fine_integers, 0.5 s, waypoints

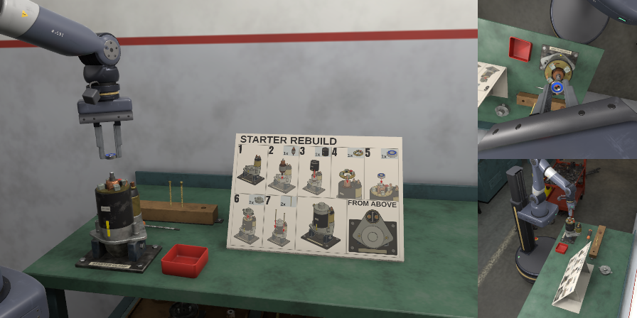R 410 -53 265, 0 -1 -100, -66 75 0, 24. Camera -300 -674 495, 88 38 -27, 39 -92 -2
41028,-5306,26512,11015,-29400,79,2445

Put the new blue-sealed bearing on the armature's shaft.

41075,-5101,24495,11127,-29308,-37,91
